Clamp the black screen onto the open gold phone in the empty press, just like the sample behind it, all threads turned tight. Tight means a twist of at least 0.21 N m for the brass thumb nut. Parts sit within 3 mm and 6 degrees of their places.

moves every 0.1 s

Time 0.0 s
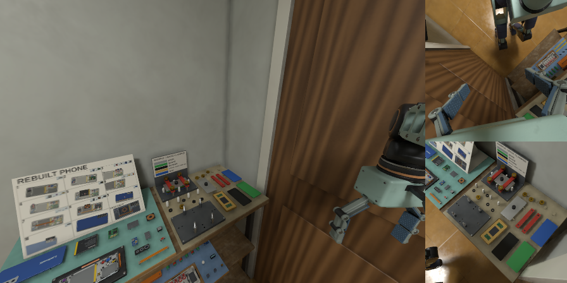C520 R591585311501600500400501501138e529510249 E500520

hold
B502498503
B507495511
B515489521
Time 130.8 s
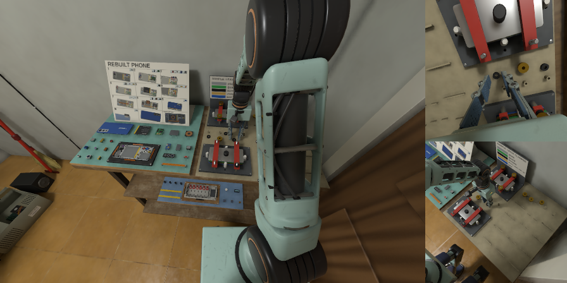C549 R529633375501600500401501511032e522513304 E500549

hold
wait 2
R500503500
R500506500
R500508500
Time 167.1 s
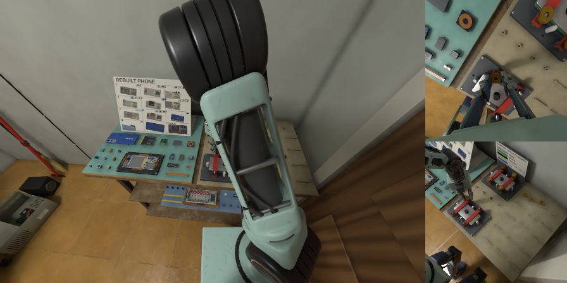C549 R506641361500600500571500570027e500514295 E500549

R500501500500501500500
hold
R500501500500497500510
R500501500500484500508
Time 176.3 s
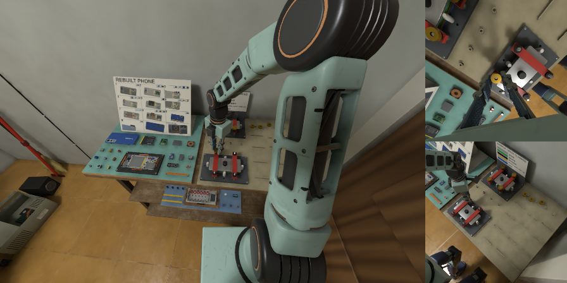C549 R506641362500600500572500431026e533512303 E500549

R500500500500561500500
R500500500500560500500
R500500500500560500500
R500500500500560500500
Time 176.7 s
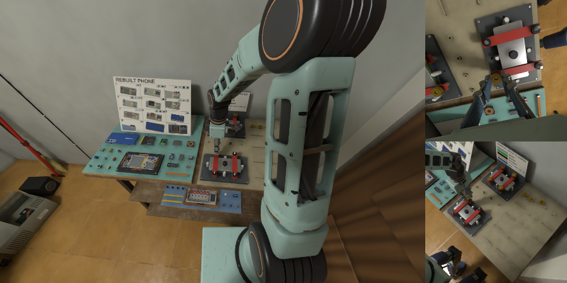C549 R506641361500600501480501402026e527511301 E500549

R500500500500560500500
R500500500499561500500
R500500500499561500500
R500500500500559500500
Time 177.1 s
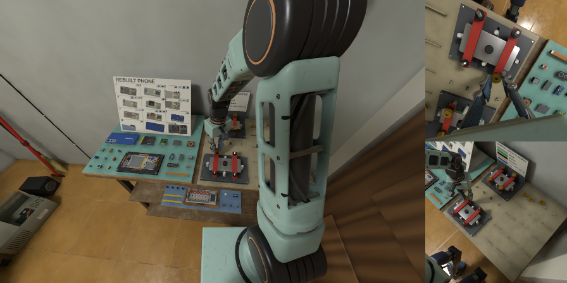C549 R506641361500600500416500446026e521511300 E500549

R500500500500559500500e483500496
R500500500500560500500
R500500500500560500500
R500500500500559500500
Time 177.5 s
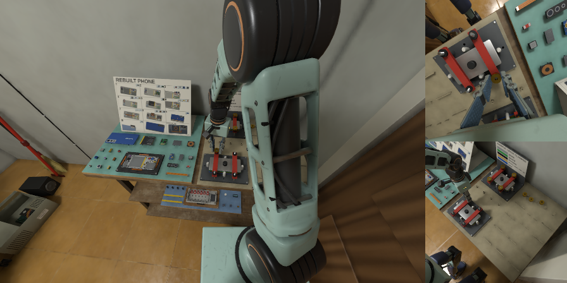C549 R506641361500600500409500541026e514511298 E500549

R500500500500560500500
R500500500500560499500
R501500500500560499500
R501500500500560500500
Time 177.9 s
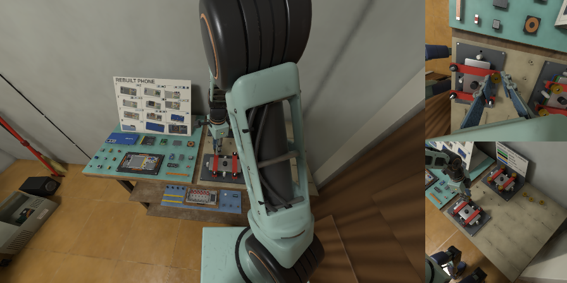C549 R506641361500600500475500597026e508512297 E500549

R501500500500560500500
R500500500500558500500
R500500500500550500500
R500500500500541500500
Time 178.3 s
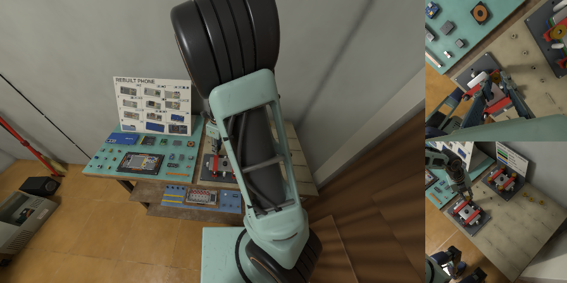C549 R506641361500600500556500583025e502514295 E500549

R500500500500523500500
R500500500500508500500
hold
hold
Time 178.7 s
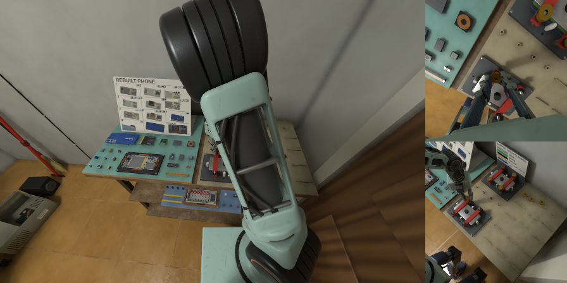C549 R506641361500600500572500569025e500514295 E500549

R500500501500484500510
R500500501500466500500
R500500500500453500500
R500500500500444500500
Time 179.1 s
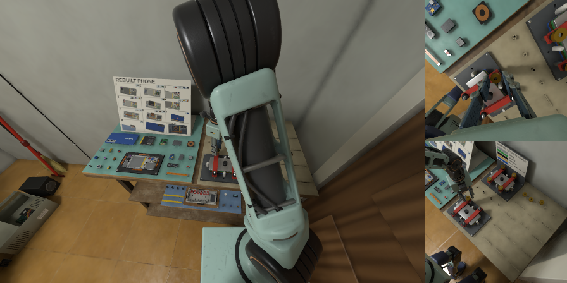C549 R506641361500600500536500593035e504513296 E500549

R500500499500441500500
R500500500500440500500
R500499500500441500500
R500500500500441500500
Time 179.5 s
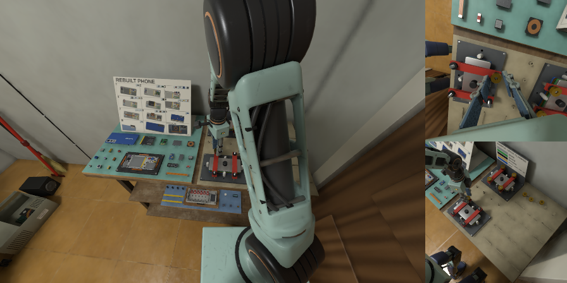C549 R506641361500600500451500587035e511512297 E500549

R500500500500440500500
R500500500500441500500
R500500500500441500500
R500500500500440500500
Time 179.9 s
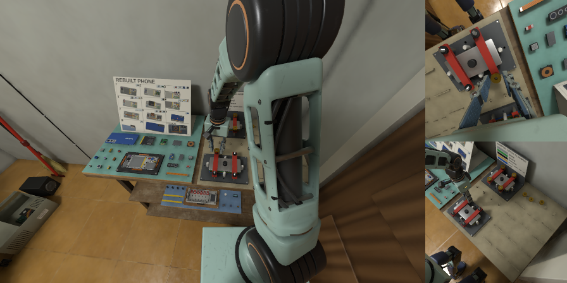C549 R506641361501600500401500515035e517511299 E500549

R500500500500441500500
R500500500500441500500
R500500500500441500500e510500503
R500500500500440500500
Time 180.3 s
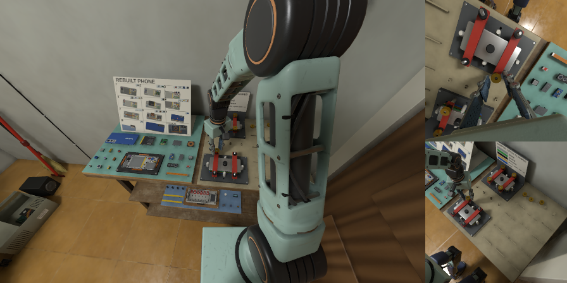C549 R506641362500600501426501433035e522511300 E500549

R500500500500440500500
R501500500500441500500
R500500500500440500500
R500500500500439500500
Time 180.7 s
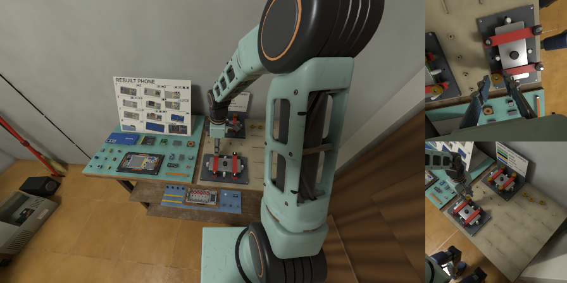C549 R506641362500600501505501400035e528511302 E500549

R500500500500440500500
R500500500500440500500
R500500500500441500500
R500501500500441500500
